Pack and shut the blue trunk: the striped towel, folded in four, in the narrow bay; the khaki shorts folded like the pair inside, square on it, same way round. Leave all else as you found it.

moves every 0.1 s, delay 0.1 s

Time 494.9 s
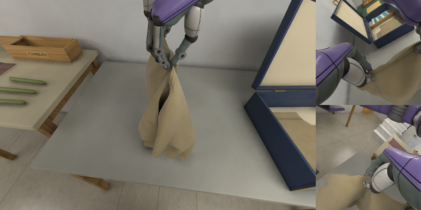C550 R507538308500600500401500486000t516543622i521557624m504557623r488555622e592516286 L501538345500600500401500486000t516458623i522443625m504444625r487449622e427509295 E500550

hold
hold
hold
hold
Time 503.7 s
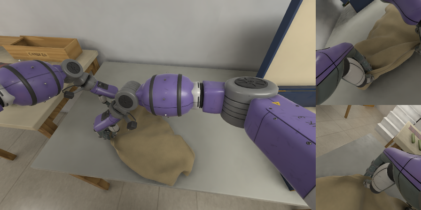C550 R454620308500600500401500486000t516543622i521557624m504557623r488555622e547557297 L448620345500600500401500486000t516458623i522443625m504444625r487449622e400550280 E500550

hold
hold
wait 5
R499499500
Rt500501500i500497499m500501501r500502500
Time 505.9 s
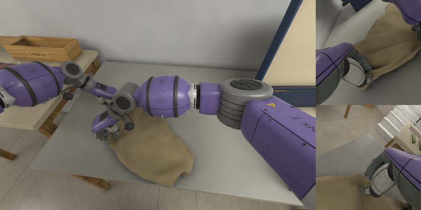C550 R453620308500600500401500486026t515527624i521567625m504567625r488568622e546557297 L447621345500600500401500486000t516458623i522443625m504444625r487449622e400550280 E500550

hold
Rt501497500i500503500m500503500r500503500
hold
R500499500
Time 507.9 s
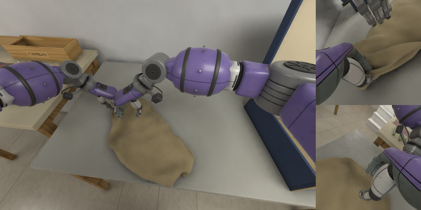C550 R475602323499600500400499499045t515517624i521576625m504577626r488577621e566547298 L447620345500600500401500486000t516458623i522443625m504444625r487449622e400549280 E500550

R529496520500505499500
R529496520500506500500
R529496520500506500500e517495495
R529496521500505500500e515495495
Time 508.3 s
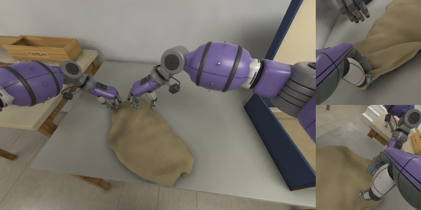C550 R488600331500600500400500507045t515517624i521576625m504577626r488577621e574546295 L447620345500600500401500486000t516458623i522443625m504444625r487449622e400549280 E500550

R529495521500505500500e514496495
R530496520500505500500e513497495
R530496520500505500500
R529495520500505500500
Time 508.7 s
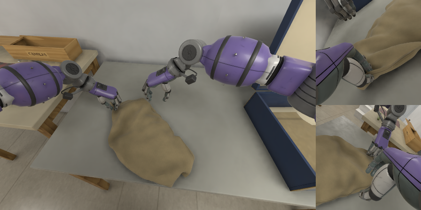C550 R501598340500600500401500515045t515517624i521576625m504577626r488577621e581544293 L447620345500600500401500486000t516458623i522443625m504444625r487449622e400549280 E500550

R529496521500505499500
R530496521500506499500
R529495520500506500500
R525496517500505500500
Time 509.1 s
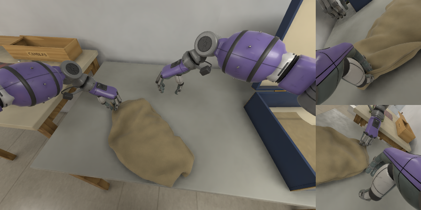C550 R514596349500600500403500523045t515517624i521576625m504577626r488577621e585544291 L447620345500600500401500486000t516458623i522443625m504444625r487449622e400549280 E500550

R514498509
hold
hold
R487505502502497500500i500501500r500501500
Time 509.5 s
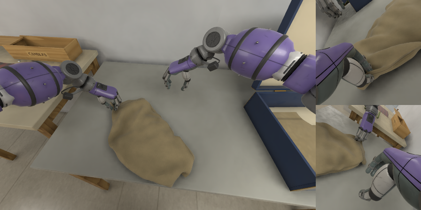C550 R519595353500600500403500526045t515517624i521576625m504577626r488577621e586544290 L447620345500600500401500486000t516458623i522443625m504444625r487449622e400549280 E500550

R475510504504495499500t500499500i500502500m500501500r500502500e483503508
R470512504504494499500e479503510
R471511504505494500500t500498500i500502500m500502500e479504509
R471512503504495500500
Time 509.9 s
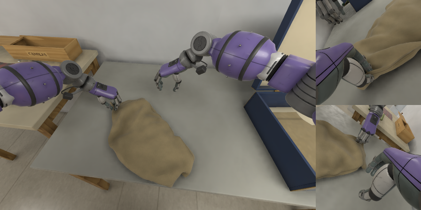C550 R509599354501600505402500519047t515516624i521578625m504578626r488579621e580545293 L447620345500600500401500486000t516458623i522443625m504444625r487449622e400549280 E500550

R472511503504495499500t500498500m500502500r500501500
R472512504505494499500i500501500
R472511504505494500500t500498500i500502500r500502500
R472511504504495500500
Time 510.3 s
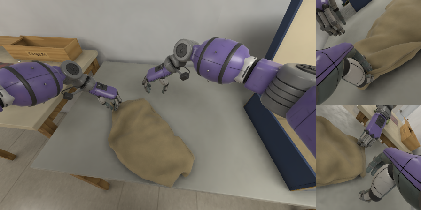C550 R496605356501599511401500510050t515514624i521579625m504580626r488580621e570548296 L447621345500600500401500486000t516458623i522443625m504444625r487449622e400549280 E500550

R472511504504495499500m500501500r500502500
R471511503505494499500t500499500
R474511503505494500500
R484512502
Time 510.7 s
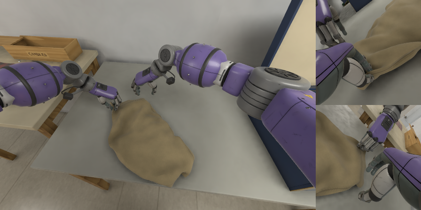C550 R483610358500598518400500500053t515513624i521581625m504581626r488582621e555552298 L447621345500600500401500486000t516458623i522443625m504444625r487449622e400549280 E500550

R495511501
R500511500e497502500
R500511500
R500511500
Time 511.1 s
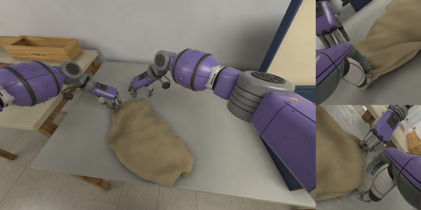C550 R481615359500598519400500500053t515513624i521581625m504581626r488582621e553554298 L447620345500600500401500486000t516458623i522443625m504444625r487449622e400549280 E500550

R500512500
R500511500
R500511500
R500511500
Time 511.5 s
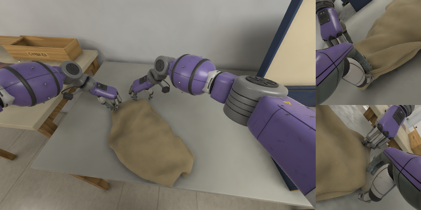C550 R481620359500598519400500500053t515513624i521581625m504581626r488582621e551556297 L447621345500600500401500486000t516458623i522443625m504444625r487449622e400549280 E500550

R500511500
R500511500
R500511500
R500507500
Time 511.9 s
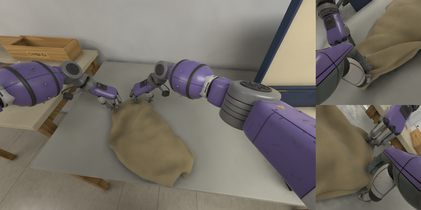C550 R481624359500598519400500500053t515513624i521581625m504581626r488582621e549558297 L447621345500600500401500486000t516458623i522443625m504444625r487449622e400549280 E500550

hold
hold
R500501500t500501500m500499500r500497500
R500502500t500505500i500497500m500498500r500493500
R500503500t500503500i500498500m500497500r500498500
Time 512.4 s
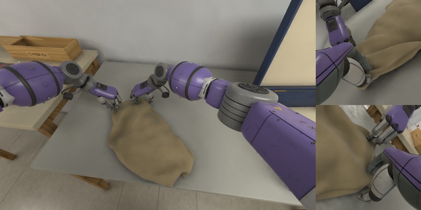C550 R481626359500598519400500500053t515513624i521581625m504580626r488580621e549559296 L447621345500600500401500486000t516458623i522443625m504444625r487449622e400549280 E500550

R500503500t500503500m500499500r500496500
Rt501508499i500495499m500497499r500496500
Rt501513498i500492499m500496499
Rt501514498i500491499m500495499r500497500
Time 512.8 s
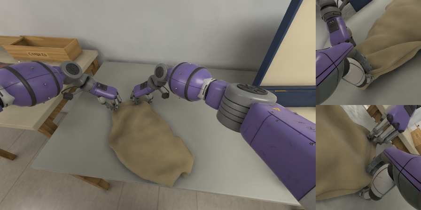C550 R481626359500598519400500500039t516522624i521576625m504577625r488574621e548560296 L447621345500600500401500486000t516458623i522443625m504444625r487449622e400549280 E500550

Rt500511498i500492499m500495499r500497500
Ri500494500m500495500r500496500
Rt500503500m500496500r500495500
Ri500496500m500496500r500495500
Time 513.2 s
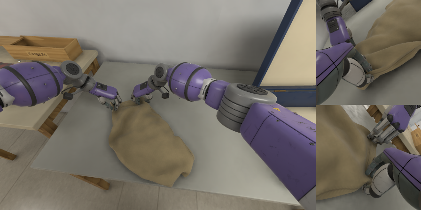C550 R481626359500598519400500500023t516532622i521569625m504571624r488570621e548560296 L447621345500600500401500486000t516458623i522443625m504444625r487449622e400549280 E500550

Rt500500501r500496500
Rt500501500i500496499m500497500r500496500
hold
Rt500502500i500497500m500498500r500498500
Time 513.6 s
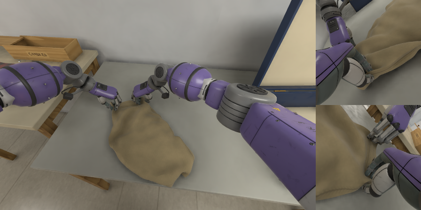C550 R481626359500598519400500500020t516533623i521567624m504567624r488565621e548560296 L447621345500600500401500486000t516458623i522443625m504444625r487449622e400549280 E500550

Rt500506499i500495500m500497500
Rt500507498i500494499r500498500
Rt500507498i500493498m500496499r500498500
Rt500505499i500494499r500497500
hold
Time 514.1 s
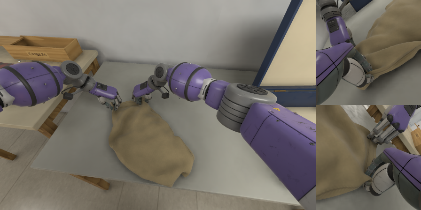C550 R481626359500598519400500500009t516539621i521563624m504564624r488563621e548560296 L447621345500600500401500486000t516458623i522443625m504444625r487449622e400549280 E500550

Ri500496500m500498501r500498500
Rt500503499i500496499m500497500r500498500
Ri500495499r500497500
Rt500504499m500497499
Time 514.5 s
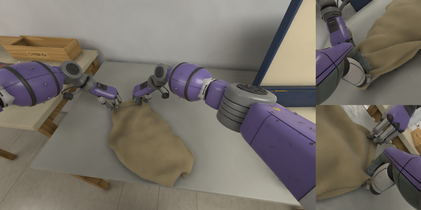C550 R481626359500598519400500500003t516542621i521560624m504560624r488560621e548560296 L447621345500600500401500486000t516458623i522443625m504443625r487449622e400549280 E500550

Rr500498500
Ri500496499
Rt500504499i500495498r500499500
Rm501498500r500499500
hold
Rr500499500
hold
Ri499494499
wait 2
Rt501505498m500497499r500499500
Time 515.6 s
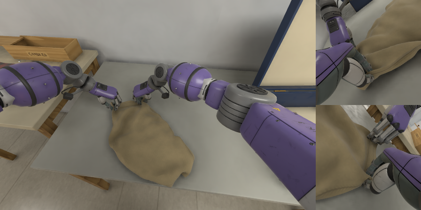C550 R481626359500598519400500500001t516542621i520558625m505558624r488556621e548560296 L447621345500600500401500486000t516458623i522443625m504443625r487449622e400549280 E500550

Ri500494498
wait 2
R500500500
R500494500 L499500500
R499487500 L498500500
R499483499 L497499500
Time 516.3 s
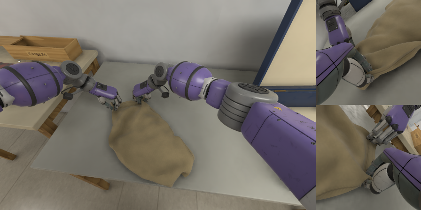C550 R481624358500598519400500500001t516542621i521558625m505558624r488555621e549559296 L447621345500600500401500486000t516458623i522443625m504443625r487449622e400549280 E500550

R499483499 L497499500
R499483499 L497499500
R499484499 L497500500
R499483499e506488504 L496500500
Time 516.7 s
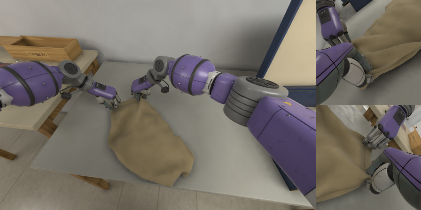C550 R481617358500598519400500500001t516542621i521558625m505558624r488555621e552556297 L446620345500600500401500486000t516458623i522443625m504443625r487449622e399549279 E500550

R499484499 L496499500
R499483500 L497499500
R499483499 L497500500
R500483500 L496500500
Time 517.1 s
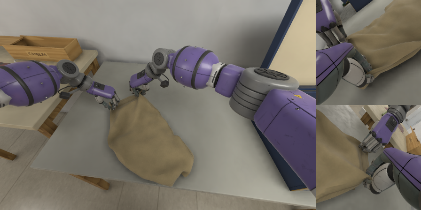C550 R480610357500598519400500500001t516542621i521559625m505558624r488555621e554552299 L445620345500600500401500486001t516458623i522443625m504442625r487449622e399549279 E500550

R500484500t500505499 L495500500
R500483500 L495500499
R500482500r500499500 L495501499
R500482500t500505498i500492497m500496499 L495501499
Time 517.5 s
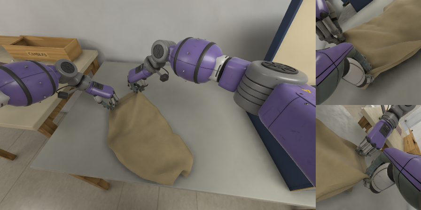C550 R479603357500598519400500500000t517544621i521560625m505558624r488555621e555548299 L444619345500600500401500486001t516458623i522443625m504441625r487449622e399549279 E500550

R500483500 L496501500
R499483500r500499500 L496500500
R500482500 L495501499
R500482500i499492498e502487502 L495500500
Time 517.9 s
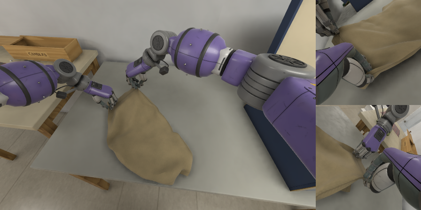C550 R479596357500598519400500500000t516546621i521556624m505555624r488554621e556545300 L442619345500600500401500486000t516458623i522443625m504444625r487449622e398549279 E500550

R498484499t500503499 L498499500
R499491499t499492504i500503502m499501502r500498500 L499499500
Rt499495504i500498501m499498502r500495500
R500500500r500498500
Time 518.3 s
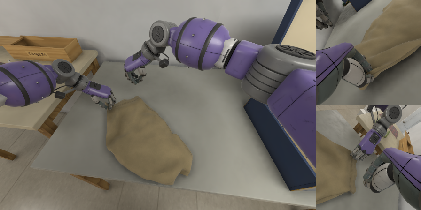C550 R479591356500598519400500500000t515540624i521557625m504555625r488552622e557541301 L441619345500600500401500486000t516458623i522443625m504444625r487449622e398549278 E500550

Rt500503501i500495500m500495500r500499500
Rt500503499i500498499m500498499
Rt501509497i500496498m501497498
Rt501513495i499493497m501496498
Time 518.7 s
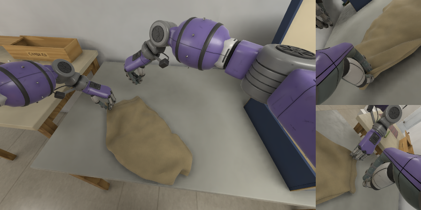C550 R479590356500598519400500500000t515543624i521553625m504551625r488551622e557541301 L441619345500600500401500486000t516458623i522443625m504444625r487449622e398549278 E500550

R500501499t501507497i500497499m500501500r499504501 Lt500493497i499506498m500500499r500497500
R501501498t500490501i500510502m500508501r499512501 Lt500506500i499496500m499492501r500492500
R501502498t500475501i500523501m500526501r500523501 L499500500t499519501i500486500m499484501r500481500
R501502498t500470501i501527501m500523501r500524500 Lt500522501i500483500m500483501r500478500
R500502497t500477500i500519499m500516500r501516499 L499500500i500486500r500484500
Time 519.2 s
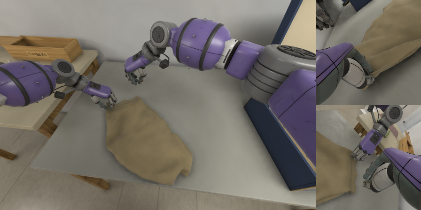C550 R479591356500598519400500500011t515535624i521562626m504560626r487562623e557541300 L441619345500600500401500486011t516464623i521439625m504437625r487441622e398549278 E500550

R501502497m500510500r500510499 Lt500508500
R501502498 L499499500i500498500
R501501498m500505500
R501501498 L499499500
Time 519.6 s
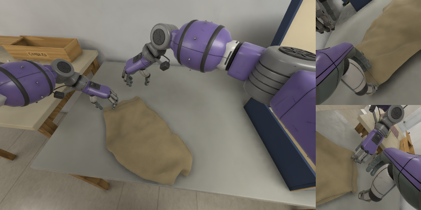C550 R479592355500598519400500500052t515513624i521581625m504580626r487580622e559541300 L441619345500600500401500486040t515481624i521425625m504426625r487425622e398549278 E500550

R501502498
R501502498 L499500500
R501501497
R501501497 L499500500
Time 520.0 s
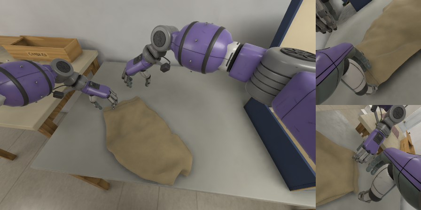C550 R480592354500598519400500500054t515512624i521581625m504582626r487581622e560542300 L440619345500600500401500486041t515481624i521425625m504426625r487425622e398549278 E500550

R500502497 L499499500m500499500
R500502498 L499494500
R501503498 L499486500t500501500
R502504498 L498481500i500499500m500499500r500499500
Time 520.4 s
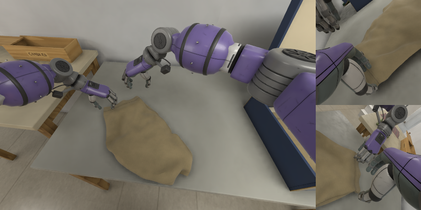C550 R480593353500598519400500500054t515512624i521581625m504582626r487581622e561542300 L440617345500600500401500486041t515481624i521425625m504425625r487425622e397547278 E500550

R502504498 L498480500
R501504498 L498481500t500502500i500498500m500498500r500498500
R501504498 L498480500t500501500i500499500m500499500r500499500e496488499
R501506499499499500500 L491479499500498500500t500502500i500498500m500499500r500498500
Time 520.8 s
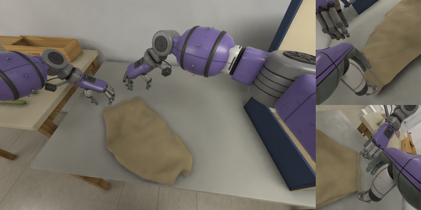C550 R480595352500598519400500500054t515512624i521581625m504582626r487581622e562543299 L439609345500600500401500486043t515482624i521424625m504424625r487424622e395545277 E500550

R501508498498498500500 L480479496500494500500t500501500i500499500r500499500
R500510497498497500500 L473478495500491500500t500502500i500498500m500499500r500498500
R501511497497497500500 L471477494500490500500t500501500i500499500r500499500
R502512498497497500500 L472477494500490499500t500501500i500499500m500498500r500499500
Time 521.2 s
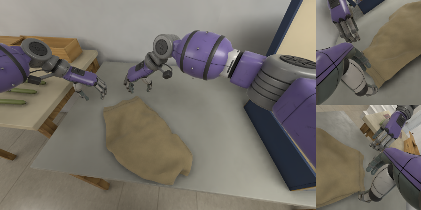C550 R481599351499599516400500496054t515512624i521581625m504582626r487581622e561546299 L430599344500600500403500476047t515484624i521422625m504423625r487422622e388538270 E500550

R501512498497497500500 L472477494500490500500m500499500
R501511497497497499500 L472478494499490500500t500502500i500499500m500499500r500499500
R501511497498497499500 L472478494499491500500m500499500
R501508499498498500500 L479484496500493500500
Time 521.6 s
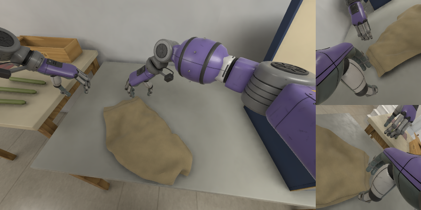C550 R481603349499599512400500492054t515512624i521581625m504582626r487581622e559548299 L419590341500600500407500463048t515485624i521422625m504421625r487421622e384536263 E500550

L490492498
Le499496499
Re501497501
R500500500
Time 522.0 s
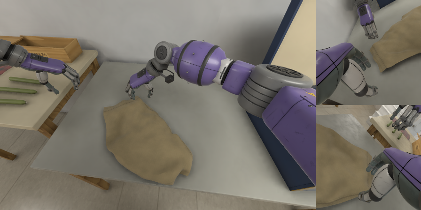C550 R482605349499599510400500491054t515512624i521581625m504582626r487581622e558550299 L414585340500600500410500457050t515486624i521421625m504421625r487421622e382533260 E500550

hold
hold
hold
B501500500
B510505500
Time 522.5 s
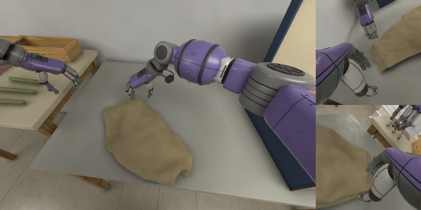C550 R482605349499599510400500491054t515512624i521581625m504582626r487581622e558549299 L414585340500600500410500457050t515486624i521421625m504421625r487421622e382533260 E500550

B522512500
B532518501
B532518501
B523512500
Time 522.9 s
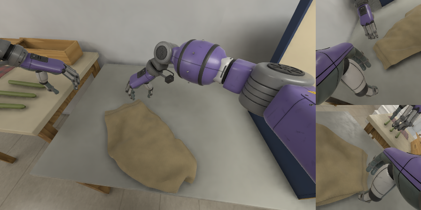C550 R481605349499599511400500491054t515512624i521581625m504582626r487581622e558549299 L414585340500600500410500457050t515486624i521421625m504421625r487421622e382533260 E500550

hold
hold
hold
hold
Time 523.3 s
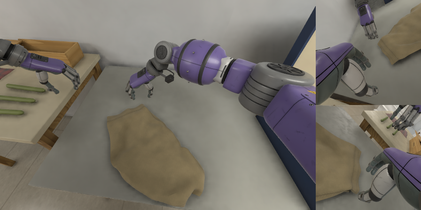C550 R481605349499599510400500491054t515512624i521581625m504582626r487581622e558549299 L414585340500600500410500457050t515486624i521421625m504421625r487421622e382533261 E500550

hold
hold
hold
L500500500
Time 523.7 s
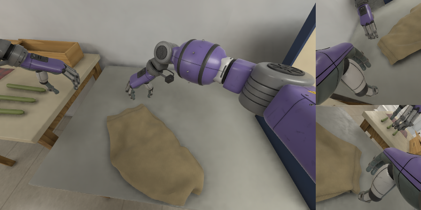C550 R482605349499599510400500491054t515512624i521581625m504582626r487581622e558549299 L414585340500600500410500457050t515486624i521421625m504421625r487421622e382533260 E500550

hold
hold
R499508502500499500500m500499500
R499516503500498500500i500499500
